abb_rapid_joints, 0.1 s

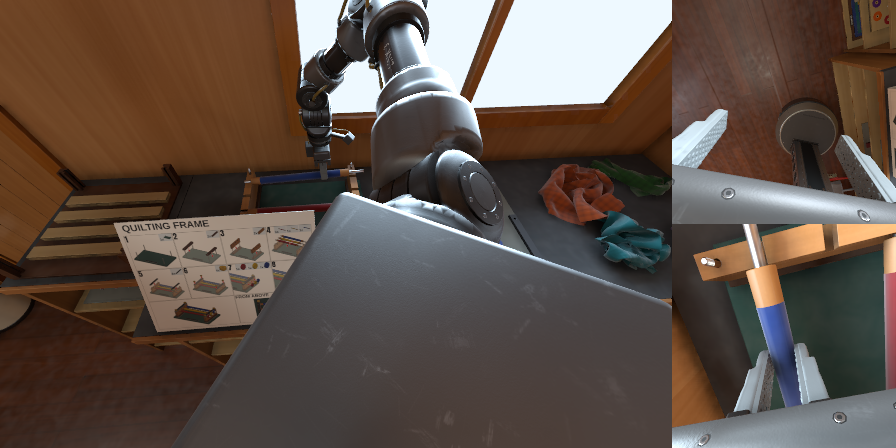R joints -55 120 5 90 -39 16 83, 400 -632 127, -4 -2 -100, -52 86 0, 23. L joints 135 33 -131 94 -75 36 142, 538 332 418, 0 0 -100, 0 -100 0, 110. Torso joints 862. Base. Head -64 53. Camera 82 -68 700, 26 -55 -80, -90 -44 0
T_ROB_R: MoveAbsJ [-55.4,119.6,5.3,89.7,-39.1,16.2,83.0], vmax, fine, tool0;
T_ROB_R: g_MoveTo 22.8;
T_ROB_L: MoveAbsJ [135.3,32.7,-130.8,93.7,-75.2,35.8,142.1], vmax, fine, tool0;
T_ROB_L: g_MoveTo 110.0;
Set_torso [862.3];
Set_base [0.0,0.0,0.0];
Set_head [-64.2,52.7];

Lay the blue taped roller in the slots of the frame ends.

T_ROB_R: MoveAbsJ [-56.1,119.2,5.8,89.6,-38.2,15.8,83.0], vmax, fine, tool0;
T_ROB_R: g_MoveTo 0.0;
T_ROB_L: MoveAbsJ [135.2,32.7,-130.8,93.5,-75.2,35.9,141.9], vmax, fine, tool0;
